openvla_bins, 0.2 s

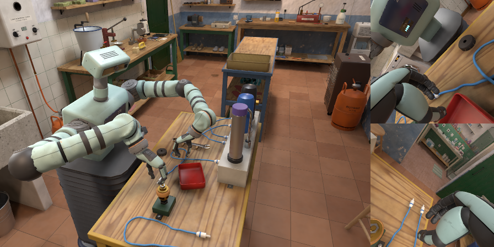R -95 183 857, 2 86 51, 84 26 -47, 23, tips 13 22 104, 18 57 105, 3 57 105. L -10 139 1146, 1 93 36, 100 2 -8, 22, tips 13 -22 104, 20 -57 105, 5 -57 105. Base. Camera 1662, -2 -86 -50

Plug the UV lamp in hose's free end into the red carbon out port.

128 128 128 128 128 128 71 128 128 128 128 128 128 128 128 128 111 132 125 132 153 142 71 128 128 128 128 128 128 128 128 128 128 128 128
